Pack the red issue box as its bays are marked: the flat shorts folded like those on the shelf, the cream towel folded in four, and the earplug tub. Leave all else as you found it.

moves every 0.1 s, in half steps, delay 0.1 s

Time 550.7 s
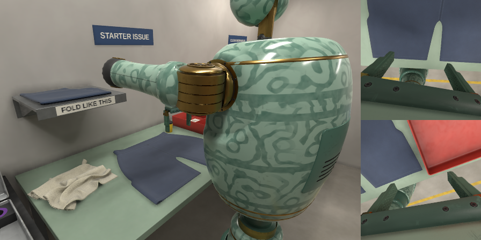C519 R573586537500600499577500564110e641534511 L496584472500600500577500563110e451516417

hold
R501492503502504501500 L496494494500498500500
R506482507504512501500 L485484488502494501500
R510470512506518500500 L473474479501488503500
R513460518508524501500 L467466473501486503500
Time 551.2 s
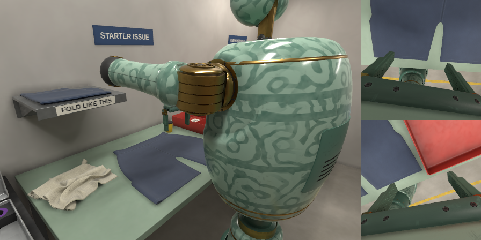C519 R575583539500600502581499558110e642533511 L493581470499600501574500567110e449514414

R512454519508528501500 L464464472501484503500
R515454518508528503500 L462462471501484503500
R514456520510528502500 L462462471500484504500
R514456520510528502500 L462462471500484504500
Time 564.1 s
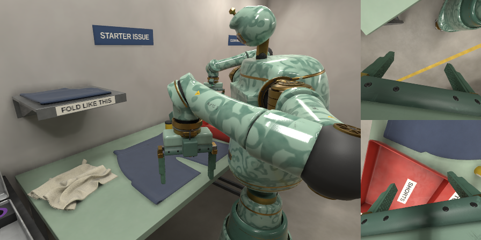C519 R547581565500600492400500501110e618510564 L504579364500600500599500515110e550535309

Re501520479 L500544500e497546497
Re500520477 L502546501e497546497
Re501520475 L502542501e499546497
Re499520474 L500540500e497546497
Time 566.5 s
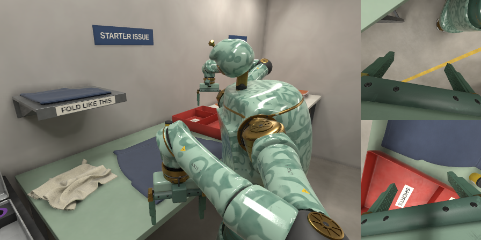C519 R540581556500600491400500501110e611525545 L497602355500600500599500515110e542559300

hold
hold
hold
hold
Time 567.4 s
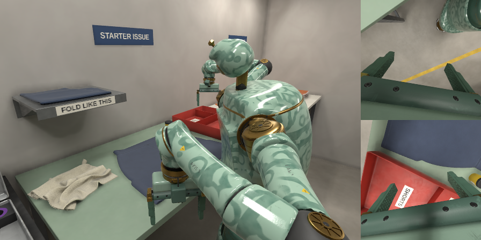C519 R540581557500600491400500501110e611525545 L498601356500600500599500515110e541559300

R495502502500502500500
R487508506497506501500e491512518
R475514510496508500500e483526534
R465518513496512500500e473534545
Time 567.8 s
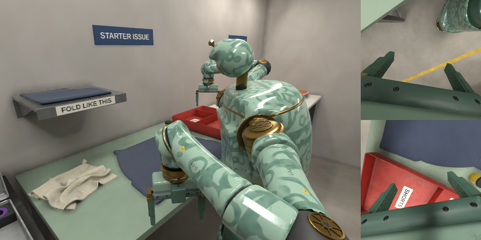C519 R539582557499599490400499504110e610526546 L498601356500600500599500515110e542559300

R455524513494514500500e463538553
R444528513494516500500e452544559
R432534511492520499500e440552563
R421536505492522497500e428556563
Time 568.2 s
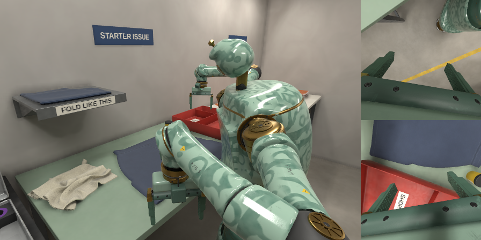C519 R528588560498599485401501515110e602534558 L498601356500600500599500515110e542559300

R411538499494522498500e414558560
R401538491497522497500e401560555
R394538482498524495500e386558547
R390536474500524494500e382550535
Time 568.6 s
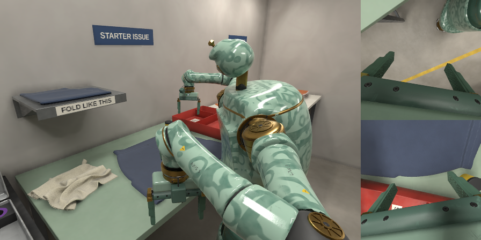C519 R506597559499598481406506533110e578549573 L498601356500600500599500515110e542559300

R387532465503524492500e376544524
R389528455507522494500e372540510
R390522446508522496500e372534500
R396516442510520497500e378522489
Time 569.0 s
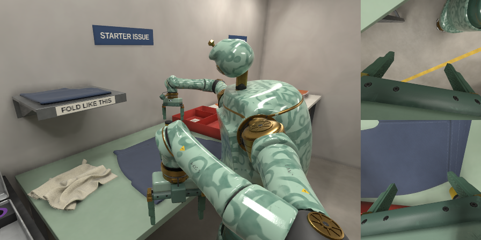C519 R482603551502599484413510549110e551557576 L498601356500600500599500515110e541559300

R405508439511518498500e387516477
R414502438513518500500e397508473
R428502441512516502500
R436496449513514505500
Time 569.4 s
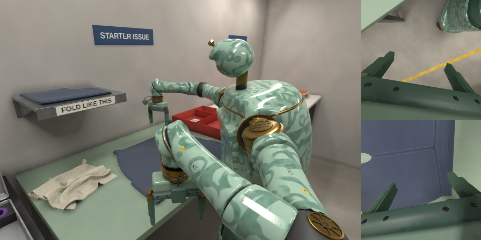C519 R465605540503600492420507559110e533559572 L498601356500600500599500514110e541559300

R451496454511512504500
R465496463508508503500
R476496474506506502500
R486498486
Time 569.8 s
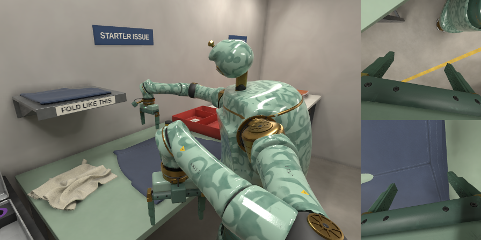C519 R455604530501600500425501566110e517559565 L498601356500600500599500515110e541559300

R495498496
hold
hold
R501500498500500500495 L499500502500502500496
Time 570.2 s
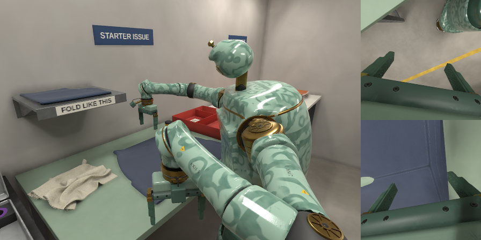C519 R454604530500600500425500566110e517559565 L498601356500600500599500515110e541559300

R491508495 L494502517500508500500
R482516491500500500491 L485506535500516500490
R473524488 L477510551500522500500
R467528486499500502491 L471512562500528500493
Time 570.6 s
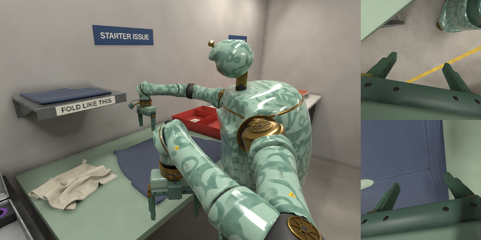C519 R451606528500600500425500566096e515560563 L495602361500600500600500507100e536561301

R464530482 L471512568500530500500
R464532482500500500491 L470512570500532500494
R464532482 L468514569500532500500
R465530480499500502491 L468514569502530501493
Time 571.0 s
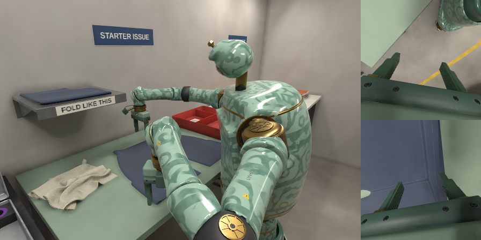C519 R443613525501600500425501566078e508563559 L489605375500600499599499484087e517567309

R465530480 L471512568501530503500
R464530482501500503491 L471512568501532503494
R464528482 L469512567502530501500
R463526480499500502494 L469514567500530500493
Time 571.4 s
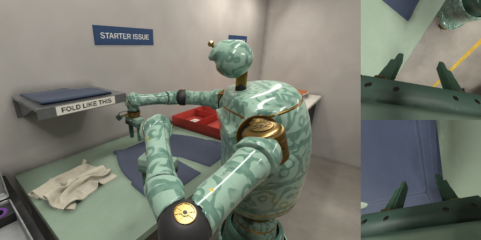C519 R435620521500600500425500566060e502567552 L482608390500600500593500462074e502572322

R463522478 L472518564500530500500
R464522476 L474526565502530501493e468542563
R462520475 L477536562502524501500e479552563
R463518473500500500497 L480546559501518503493
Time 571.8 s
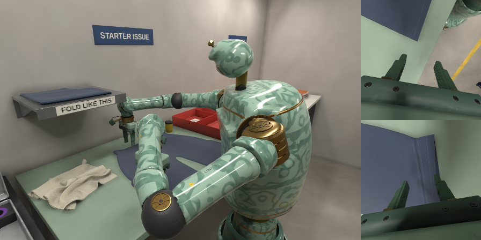C519 R426626516500600500425500566054e494570542 L475614405501600499581499441060e491580339

R462516471 L484558556501512503500
R462512471 L486564550501510503497
R469508476 L491554537502508501500
R480504484 L495538526502506501500
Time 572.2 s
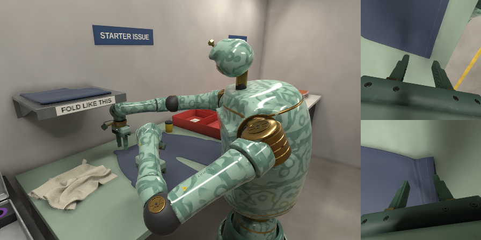C519 R418629510501600499425501566051e488571530 L472626416501600499576499435050e491591350

R490500492 L497518514
L500506504
hold
hold
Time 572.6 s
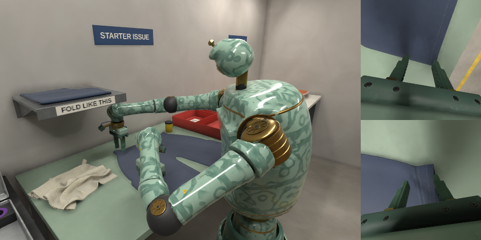C519 R417629509500600500425500566051e487571528 L472629418501600500575499434050e491594352

R502500501
hold
R500502500 L501502498
R499504497 L501506498
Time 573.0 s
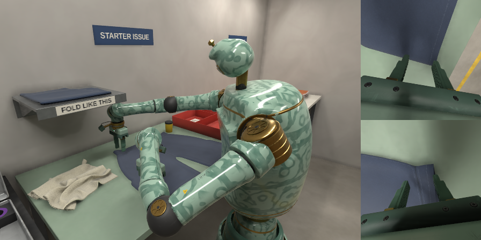C519 R417629509500600500425500566051e487571528 L472629418500600500575500434050e492594352

R498510493 L501510498
R496514492 L500514500
R496516492 L502516501e509522503
R496516492 L503516499
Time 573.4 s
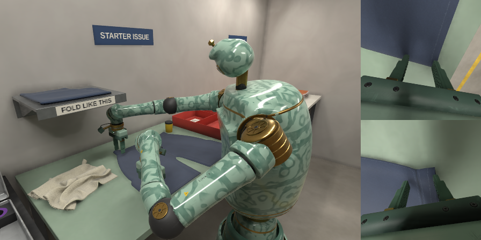C519 R416632508500600500425500566051e486572526 L472632418501600500575500434050e493597352

R497516490 L501516498
R497516490 L501516498
R496514492 L503514499
R498510495500500500497 L503510499
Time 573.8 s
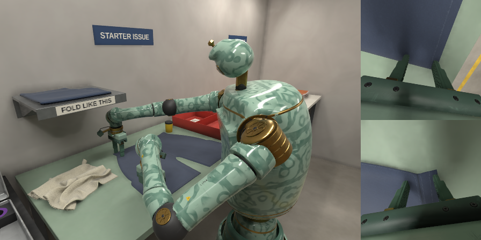C519 R415635506500600500425500566051e485574523 L472636417500600500575500434050e495600352

R499508497500500500496 L500508500
R501508498
R501508498500498500503
hold
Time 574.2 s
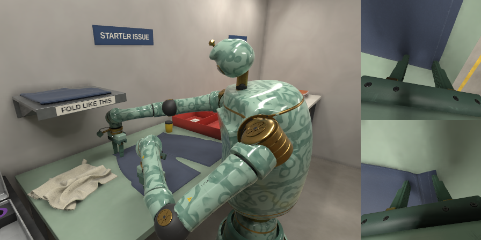C519 R415635506499600500425499566048e485574522 L472636417500600500575500434050e495601352

hold
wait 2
R503508499498500499492 L497506501500500500492
R503508497498500499490 L497506503500500500490
R503508497501500498495 L497506503500500500495
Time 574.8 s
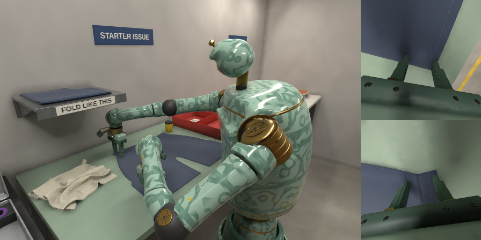C519 R415635506499600500425499566040e485574523 L472636417500600500575500434040e495601353

R506508496501500498490 L497506503499500502490
R506508496 L495506502
R505508498498500499496 L495506502500500500496
R506508496 L495506502
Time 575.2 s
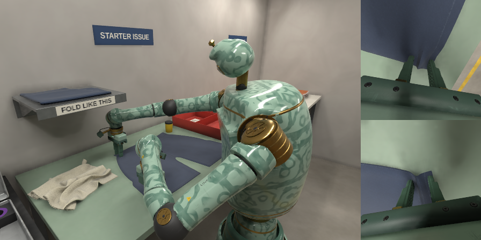C519 R416635505499600500425499566027e486574524 L471636418500600500575500434027e495601354

R506508496501500498493 L495506502500500500494
R506506496 L495506502
R505506498498500499494 L495506502500500500494
R505506498498500499500 L494506504
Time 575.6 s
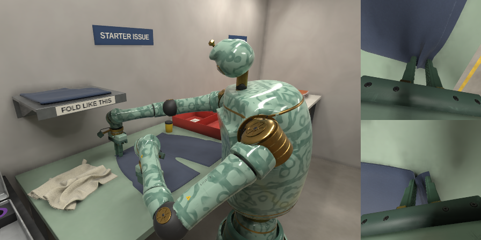C519 R416635504499600500425499566015e486574525 L470636419500600500575500434015e494601354

R505506498501500498495 L496506505499500502494
R506506496501500498500 L497506503
R506506496498500499494 L497506503500500500496
R505506498498500499494 L494506504
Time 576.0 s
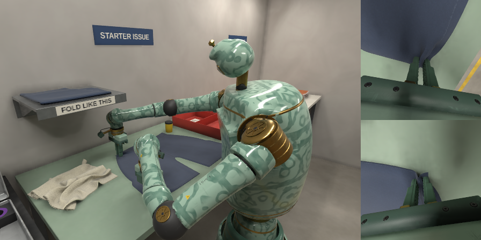C519 R417635503499600500425499566012e486575525 L469636419500600500575500434010e494600355

R505506498501500498495
R506506496501500498495 L495506502
R506506496 L495506502
hold
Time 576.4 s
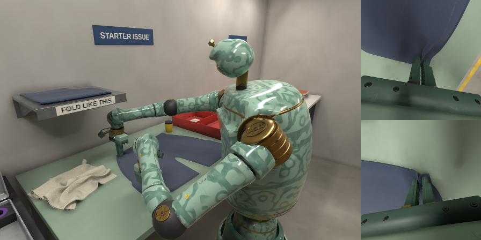C519 R418635503499600500425499566008e487575526 L468636420500600500575500434004e494600356

hold
hold
R502502501 L503494503
R502498501497500501500 L506482507
R503492503 L510468512
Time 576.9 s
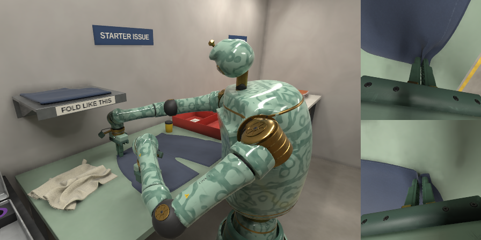C519 R418635503499600500425500566008e487575527 L469635421500600500575500434004e492599356

R505486504497500503500 L514460514e482470508
R505484504497500503500 L517458517
R507484505497500503500 L518460520
R506484507497500503500 L521462523
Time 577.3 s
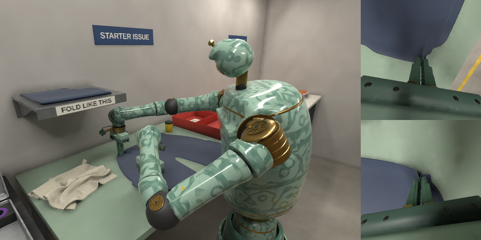C519 R419633503497600498425500566005e488574530 L471628424500600500575500434004e489594357

R504484506497500503500 L521462523
R504484506495500502500 L521464523
R505484504495500502500 L523464524
R507484505497500503500 L523464524498500499500
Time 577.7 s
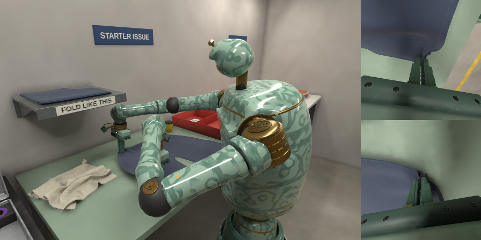C519 R420630504495600495425500566005e490573533 L475620428500600500575500434004e485586360

R507484505497500503500 L523464524e485466524
R506486507497500503500 L523464524e487470525
R506486507497500503500 L521464525
R504484506497500503500 L523464525
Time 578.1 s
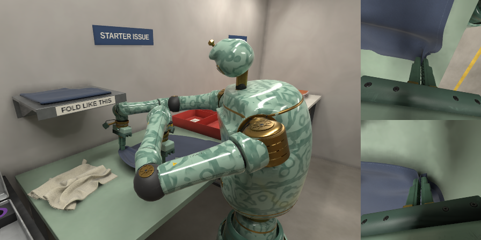C519 R421627506493599492425500566005e492572538 L480611434500600500575500434004e481576367

R504484506497500503500 L523464524
R507484505497500503500 L523464524
R507484505497500503500 L521464523
R506484507497502503500 L521464523
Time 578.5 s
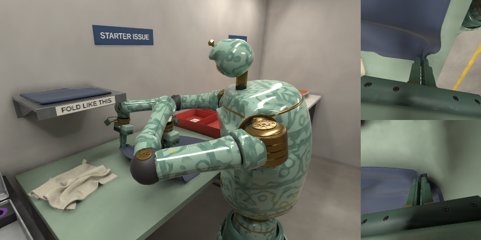C519 R422623507490599490425500566005e494571541 L485604440500600500575500434004e479568372

R506486507497502503500 L523462525
R506486507497500503500 L523464525
R504484506495500502500 L523464524e498470529
R504484506495500502500 L523464524
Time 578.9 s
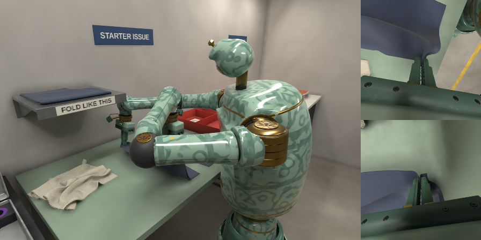C519 R423621508489599487425500566005e496571544 L489597444500600500575500434004e478561376

R507484505497500503500 L521466523
R505486504499500504500 L516470519
R503490503 L513480511
L507490505
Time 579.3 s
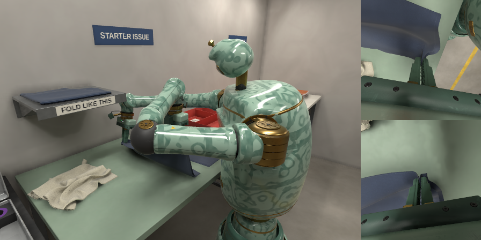C519 R424618509486598485425500566005e498570546 L493590449500600500575500434004e478555382

hold
L502498501
R502498501499500502500
hold
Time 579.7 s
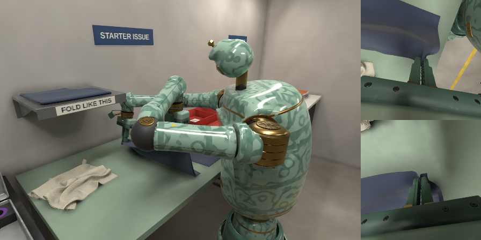C519 R424617509486598485425500566005e498570547 L494589450500600500575500434004e478553383

hold
R501500498
hold
hold
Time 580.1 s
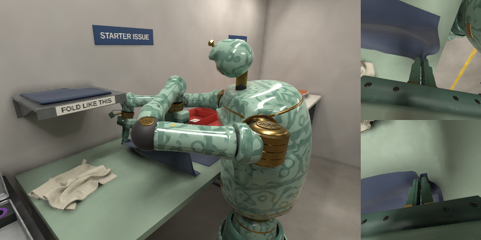C519 R424618509486598484425499566005e498570547 L494589450500600500575500434004e478553383

hold
B499499500
B496495500
B491490500
B486484500
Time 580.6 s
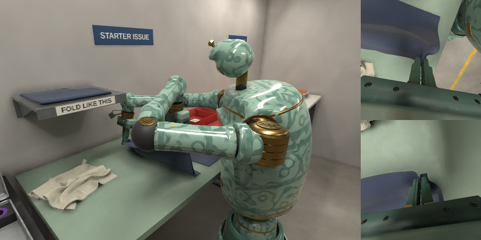C519 R424618510486598485425499566005e499570548 L494589450500600500575500434004e479553383

B482478500
B477472500
B474469500
B471465500
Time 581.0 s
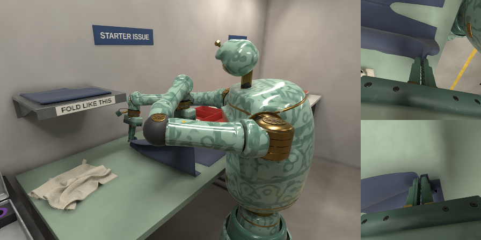C519 R432618519486598485425499566005e506570556 L502589459500600500575500434004e486553392

B469463500
B467461501
B467461501
B467461500
